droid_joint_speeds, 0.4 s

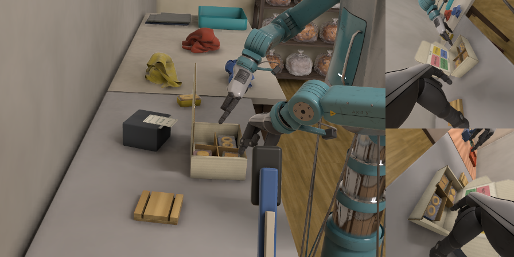R joints 40 39 -67 116 30 -61 -8, 409 -104 108, 31 -23 -92, 33 94 -12, 66, tips 15 -8 124, 15 101 125, 6 43 73. L joints 0 69 -22 120 74 -35 -48, 389 278 153, 36 2 -93, -34 93 -11, 59, tips 13 7 124, 21 -88 126, 6 -45 62. Torso joints 389. Base. Camera 528 1217 641, -1 -91 -41, -100 -1 5

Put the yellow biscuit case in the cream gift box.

[-0.12, 0.65, 0.22, 0.15, 0.12, 0.30, 0.23, 0.28, 0.000, 0.000, 0.000, -0.001, 0.005, 0.000, 0.000, 0.000, 0.000, 0.00, -0.01, 0.00, 0.00, -0.01, 0.00, 0.00, 0.38, 0.000, 0.000, 0.000, 0.000, 0.000, 0.000, 0.000, 0.000, 0.000, 0.002, 0.000, 0.000, 0.000]
